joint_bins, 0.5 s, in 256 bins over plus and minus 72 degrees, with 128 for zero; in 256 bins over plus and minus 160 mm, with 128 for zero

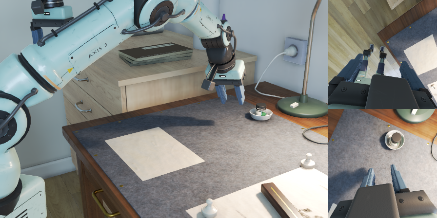R joints 44 35 26 72 -39 36 0, 489 -508 90, 43 -17 -89, -19 -98 10, 41. L joints -39 31 -2 80 -21 76 43, 360 -46 233, 0 0 -100, 0 -100 0, 94. Torso joints 280. Camera -534 -608 464, 89 26 -37, 27 -96 -3

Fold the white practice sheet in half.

136 111 138 164 131 133 98 111 128 128 128 128 128 128 128 255 128
